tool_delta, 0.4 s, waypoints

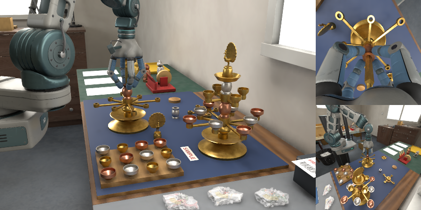R -109 284 1045, -2 100 -1, -34 0 94, 27, tips 0 -23 157, 24 0 157, 0 23 157, -23 0 157. Base. Camera 460, 0 33 94, 100 0 0

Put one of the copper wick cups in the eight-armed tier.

R500500497500500500516t500492500i507500500m500508500r491500500 B500500500
